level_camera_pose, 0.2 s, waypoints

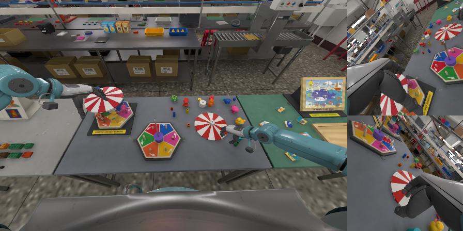R 310 618 306, 0 100 0, -60 0 80, 40, tips 15 19 125, 21 74 125, 4 74 125. L -345 377 337, 0 100 0, -47 0 -88, 96, tips 15 12 123, 21 -106 124, 4 -106 125. Base. Camera 699, 0 79 61, 100 0 0
R578655326500600500440500580040t500500500i500500500m500500500 L414594334500600500453500412096t500500500i500500500m500500500 B500500500

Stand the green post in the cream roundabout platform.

R589655325500600500438500578040
